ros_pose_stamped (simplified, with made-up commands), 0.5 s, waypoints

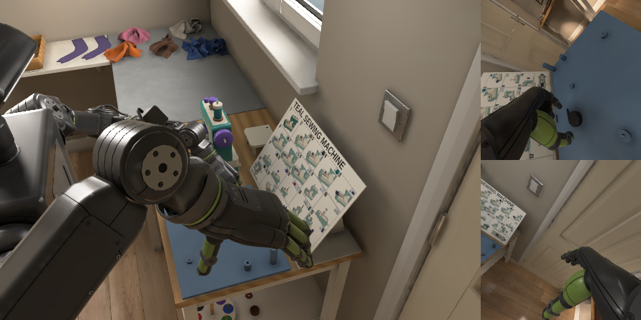R 360 -335 510, 0 0 -100, 100 0 0, 96, tips 15 -12 123, 21 106 124, 4 106 125, -13 107 122, -28 104 102. L 473 207 59, 33 10 -94, -27 96 1, 33, tips 15 -13 124, 15 -80 125, 6 -43 74, -10 -40 66, -21 -40 59. Base. Camera 261 -632 930, 22 73 -64, 96 -30 -1
right_pose: {position: {x: 0.3603, y: -0.3352, z: 0.5104}, orientation: {x: -0.708, y: -0.707, z: 0.000, w: 0.001}}
right_gripper: {position: 0.0960}
right_thumb: {thumb_x: 0.0150, thumb_y: -0.0119, thumb_z: 0.1231}
right_index: {index_x: 0.0211, index_y: 0.1056, index_z: 0.1242}
right_middle: {middle_x: 0.0040, middle_y: 0.1062, middle_z: 0.1253}
right_ring: {ring_x: -0.0125, ring_y: 0.1067, ring_z: 0.1216}
right_little: {little_x: -0.0281, little_y: 0.1043, little_z: 0.1022}
left_pose: {position: {x: 0.4731, y: 0.2075, z: 0.0588}, orientation: {x: -0.133, y: 0.976, z: 0.028, w: 0.171}}
left_gripper: {position: 0.0335}
left_thumb: {thumb_x: 0.0151, thumb_y: -0.0133, thumb_z: 0.1244}
left_index: {index_x: 0.0151, index_y: -0.0801, index_z: 0.1254}
left_middle: {middle_x: 0.0061, middle_y: -0.0435, middle_z: 0.0744}
left_ring: {ring_x: -0.0099, ring_y: -0.0403, ring_z: 0.0659}
left_little: {little_x: -0.0210, little_y: -0.0395, little_z: 0.0592}
base: {forward: 0.0000, left: 0.0000, turn_left: 0.000}

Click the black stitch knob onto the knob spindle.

right_pose: {position: {x: 0.3600, y: -0.3353, z: 0.5105}, orientation: {x: -0.708, y: -0.707, z: 0.000, w: 0.001}}
left_pose: {position: {x: 0.4729, y: 0.2070, z: 0.0561}, orientation: {x: -0.130, y: 0.977, z: 0.026, w: 0.167}}
left_gripper: {position: 0.0337}
left_thumb: {thumb_x: 0.0151, thumb_y: -0.0137, thumb_z: 0.1244}
left_index: {index_x: 0.0151, index_y: -0.0803, index_z: 0.1254}
left_middle: {middle_x: 0.0056, middle_y: -0.0435, middle_z: 0.0742}
left_ring: {ring_x: -0.0093, ring_y: -0.0402, ring_z: 0.0656}
left_little: {little_x: -0.0208, little_y: -0.0395, little_z: 0.0592}
